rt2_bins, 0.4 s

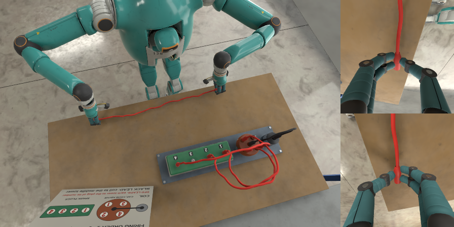R 336 -438 43, 11 -15 -98, 99 -10 12, 8, tips 0 -12 144, 12 13 146, -12 12 146. L 376 208 44, 11 12 -99, -99 3 -11, 8, tips 0 13 144, 12 -13 147, -12 -11 146. Base. Camera 738 -191 951, -32 12 -94, 33 94 1

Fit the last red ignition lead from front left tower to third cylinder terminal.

0 146 151 191 169 109 95 255 128 124 133 128 132 131 128 132 131 144 132 191 83 122 150 255 128 128 128 128 128 128 128 128 128 128 128 128
